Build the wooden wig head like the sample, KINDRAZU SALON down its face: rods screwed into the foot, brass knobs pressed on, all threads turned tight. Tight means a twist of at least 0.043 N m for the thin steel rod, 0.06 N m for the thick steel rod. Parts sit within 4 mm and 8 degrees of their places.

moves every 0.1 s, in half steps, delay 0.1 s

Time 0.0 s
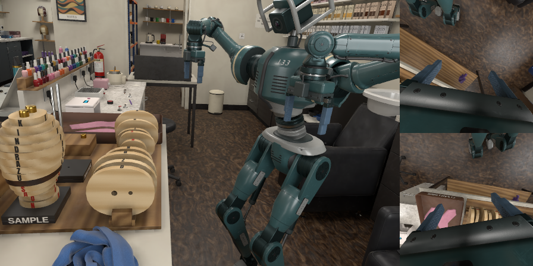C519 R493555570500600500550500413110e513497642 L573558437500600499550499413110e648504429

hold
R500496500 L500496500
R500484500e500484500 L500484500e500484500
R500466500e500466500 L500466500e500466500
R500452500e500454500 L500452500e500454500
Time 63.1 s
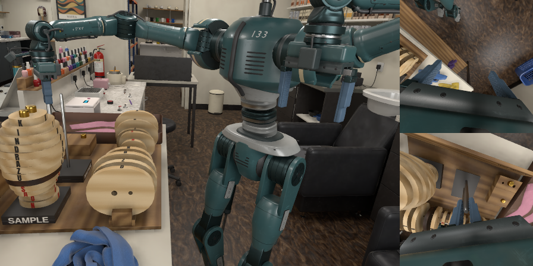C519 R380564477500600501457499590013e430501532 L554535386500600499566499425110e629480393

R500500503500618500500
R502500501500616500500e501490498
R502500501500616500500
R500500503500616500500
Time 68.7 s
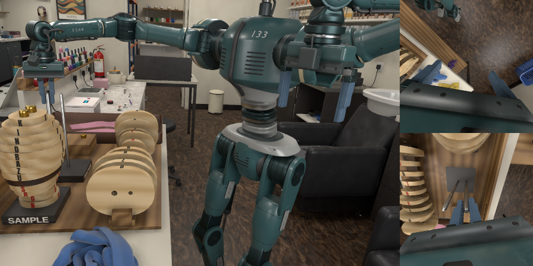C519 R380564477500600501402500479013e429503533 L554535386500600499566499425110e629481393

R500500503500616500500e500490497
R500500503500616500500
R500500500500614500500
R499500502500616500500
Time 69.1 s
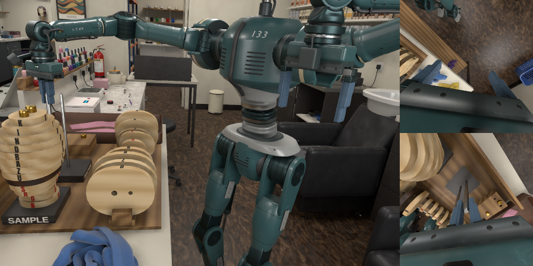C519 R380564477500600501419500558013e429501532 L554535386500600499566499425110e629481393

R499500502500616500500
R499500502500616500500
R500500503500614500500
R502500501500614500500e501488498
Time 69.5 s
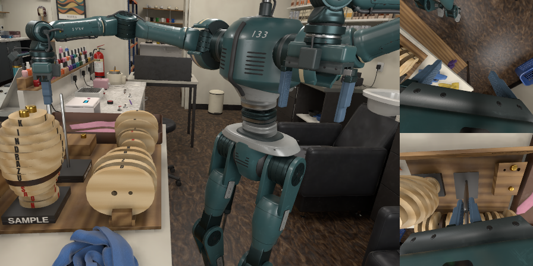C519 R380564477500600501488499599013e430501532 L554535386500600499566499425110e629481393

R499500502500614500500
R499500502500614500500
R500500503500614500500
R500500503500614500500
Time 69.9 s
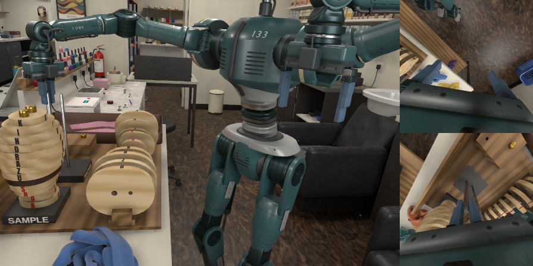C519 R380564477500600501565499576013e430499532 L554535386500600499566499425110e629481393

R500500503500614500500
R500500503500616500500
R500500500500616500500
R501500498500614500500e501488493
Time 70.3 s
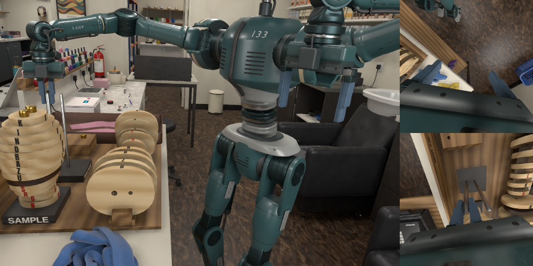C519 R379564477500600501600500505014e430498532 L554535386500600499566499425110e629481393

R501500498500586500500
R500500497500544500500
R498500499
hold
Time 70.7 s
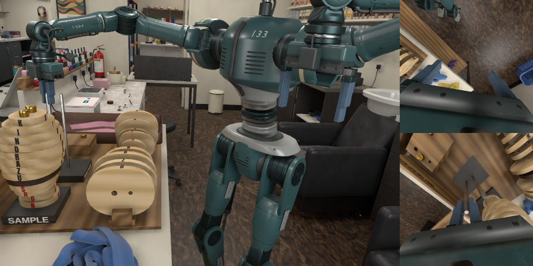C519 R380564477500600501590500457013e430497531 L554535386500600499566499425110e629480393

hold
R500496500500502500512
R500488500
R500460500500500500500
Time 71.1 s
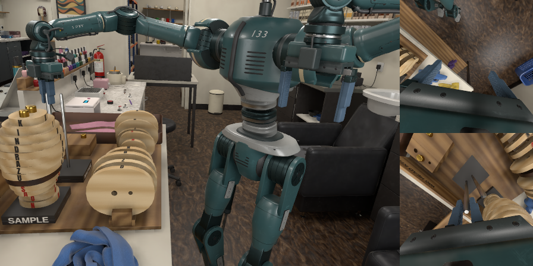C519 R380563477500600501590500456025e430496531 L554535386500600499566499425110e629480393

R498436499
R492432488493500505500
R479448475487500512500
R458466451475500523500
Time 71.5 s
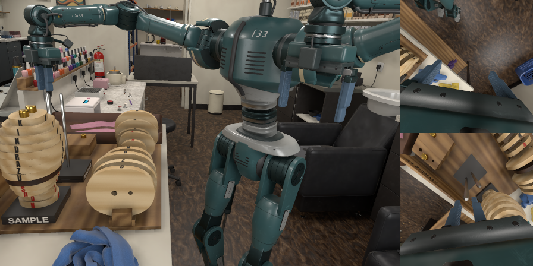C519 R378551475496600497590502456025e431492531 L554535386500600499566499425110e629480393

R440476428463498531500
R428472402448496543500
R427458385437496549500
R441442374428492551500
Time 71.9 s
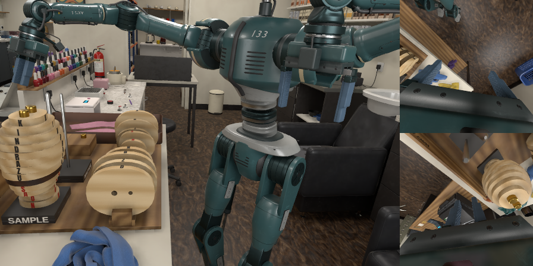C519 R364544456470588463589512456025e431494532 L554535386500600499566499425110e629480393

R466430369420488551500
R505424376414486545500e495530530
R542424389412484538500e496524526
R556444424432486524500e504486511
